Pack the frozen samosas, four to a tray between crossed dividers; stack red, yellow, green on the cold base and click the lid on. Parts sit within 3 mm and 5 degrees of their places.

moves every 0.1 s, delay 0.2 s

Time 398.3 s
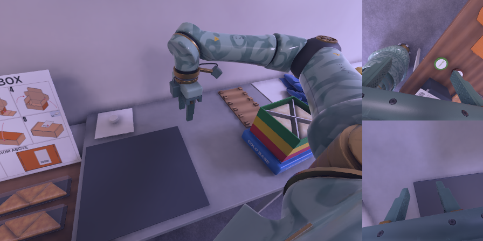C545 R499585350500600500537500407050e575535341 L390572195500600500435500576110e408538128 E460546

R441507508501503501500
R440507508501503501500
R440507508501504501500
R441507509501504501500
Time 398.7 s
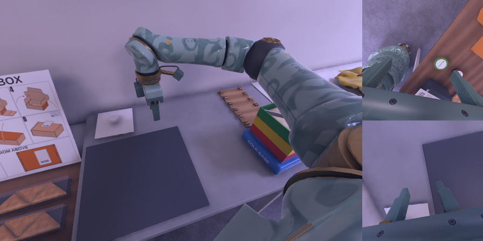C545 R473588354500600500532500405050e549538346 L390572195500600500435500576110e408538128 E460546

R442507509501503501500
R446507508501503501500
R459506506501503501500
R473505504
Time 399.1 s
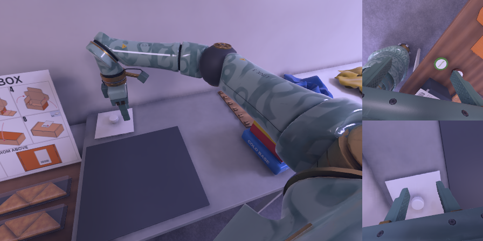C545 R448592357500600499526499404050e521539341 L390572195500600500435500576110e408538128 E460546

R487503503
hold
hold
hold
